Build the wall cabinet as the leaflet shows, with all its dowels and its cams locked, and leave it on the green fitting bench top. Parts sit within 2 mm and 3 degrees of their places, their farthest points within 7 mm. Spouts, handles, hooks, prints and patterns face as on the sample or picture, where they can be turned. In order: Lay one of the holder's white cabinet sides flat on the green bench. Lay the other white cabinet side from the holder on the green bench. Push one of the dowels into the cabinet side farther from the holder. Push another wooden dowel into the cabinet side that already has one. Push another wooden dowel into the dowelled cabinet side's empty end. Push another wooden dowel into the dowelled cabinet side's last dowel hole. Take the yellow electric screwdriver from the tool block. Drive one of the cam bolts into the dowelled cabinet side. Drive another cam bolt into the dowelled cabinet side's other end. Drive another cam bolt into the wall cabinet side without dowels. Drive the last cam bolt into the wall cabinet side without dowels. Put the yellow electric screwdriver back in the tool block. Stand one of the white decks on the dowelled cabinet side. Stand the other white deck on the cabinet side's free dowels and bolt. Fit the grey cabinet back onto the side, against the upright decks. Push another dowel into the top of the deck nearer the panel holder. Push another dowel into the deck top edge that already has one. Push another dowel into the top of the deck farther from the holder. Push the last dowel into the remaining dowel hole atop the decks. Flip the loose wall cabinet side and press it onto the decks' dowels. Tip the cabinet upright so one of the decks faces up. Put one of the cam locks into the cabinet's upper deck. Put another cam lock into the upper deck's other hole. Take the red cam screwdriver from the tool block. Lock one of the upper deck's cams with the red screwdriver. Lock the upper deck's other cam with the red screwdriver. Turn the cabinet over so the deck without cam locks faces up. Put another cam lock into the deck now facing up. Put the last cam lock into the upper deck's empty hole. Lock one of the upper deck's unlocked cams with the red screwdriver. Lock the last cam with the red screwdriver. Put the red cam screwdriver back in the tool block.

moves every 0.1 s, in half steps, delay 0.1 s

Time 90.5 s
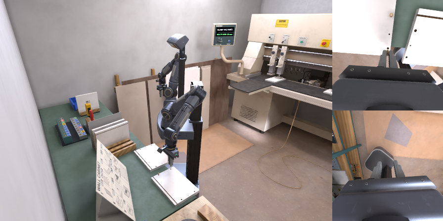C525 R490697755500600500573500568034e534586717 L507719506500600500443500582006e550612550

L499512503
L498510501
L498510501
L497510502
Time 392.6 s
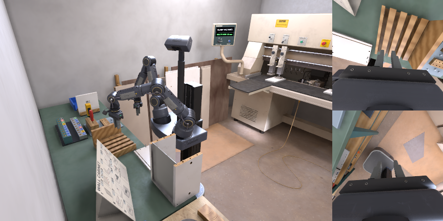C525 R433715685500600500519500598034e466586676 L412680562500600500425500566020e488601554

L503500498
hold
hold
B498496497
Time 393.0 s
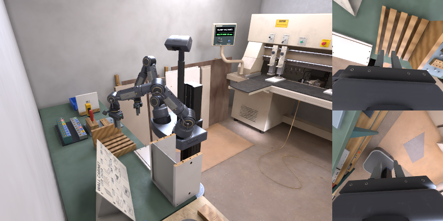C525 R433715685500600500519500598034e466586677 L412681561501600500425501566020e488601554

B492486489
B486475480
B484471477
B488477482
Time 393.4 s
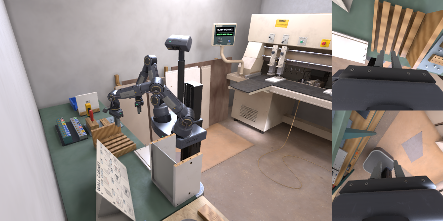C525 R436715695500600500522500597034e468586684 L410680572500600500427500569020e485601561

B496488491
B502487489
B505475478
B506460465
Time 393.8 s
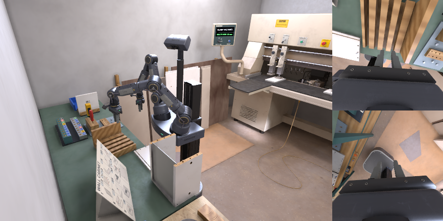C525 R436714705500600500527500596034e468586695 L406680584500600500430500571020e480601571

B506449458
B506446456
B506451460
B505463469
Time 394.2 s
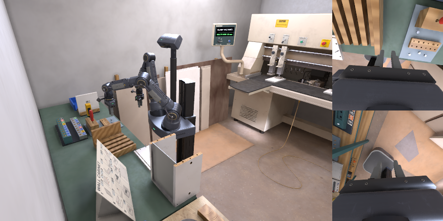C525 R432716735501600499538500592034e463587717 L387681619501600500440501580020e461601593

B503477480
B503491491
B512494492
B525489485
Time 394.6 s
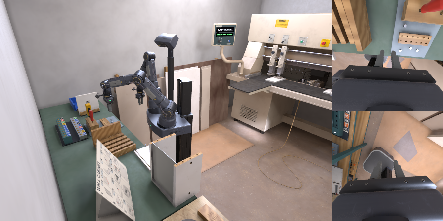C525 R432715745500600500543500590034e463586729 L381680631500600500444500583020e452601605

B535483479
B534483480
B523489487
hold
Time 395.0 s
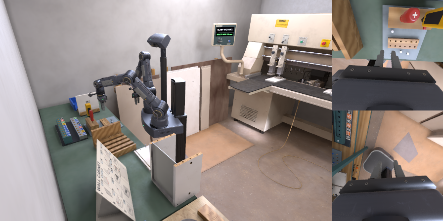C525 R421716751501600500548500588034e452586733 L363681640501600500449501586020e435601610

hold
hold
hold
hold
